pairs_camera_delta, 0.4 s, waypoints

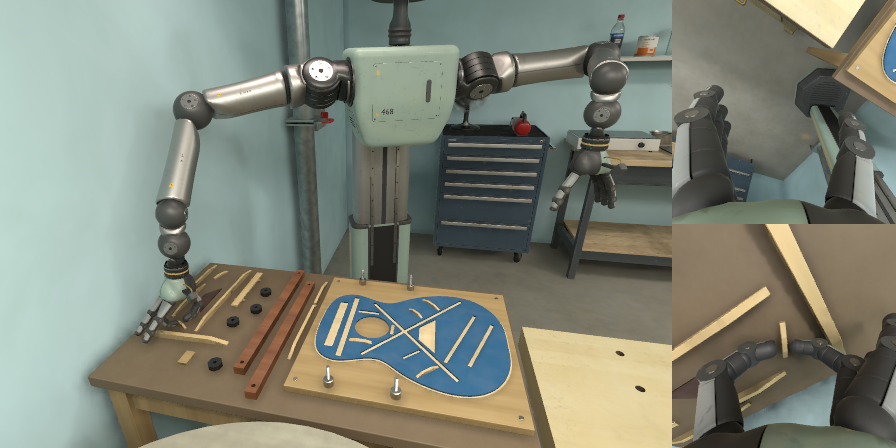R -419 269 1060, -6 95 32, -66 21 -72, 12, tips 0 -16 129, 23 102 129, 0 14 131, -23 101 131. L 654 -57 1050, 4 91 41, -98 10 -14, 126, tips 0 76 145, 23 -74 147, 0 -74 147, -23 -74 147. Base. Camera 670, -3 -91 -41

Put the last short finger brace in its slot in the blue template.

R: position x=+0 y=+0 z=+0 grip=-12 thumb thumb_x=+0 thumb_y=+5 thumb_z=+0 index index_x=+0 index_y=+0 index_z=+0 middle middle_x=+0 middle_y=-7 middle_z=+0 ring ring_x=+0 ring_y=+3 ring_z=-2 | L: position x=+0 y=+0 z=+0 rotation rx=-0.4 ry=-0.1 rz=+0.2 | base forward=+0 left=+0 turn_left=+0.0
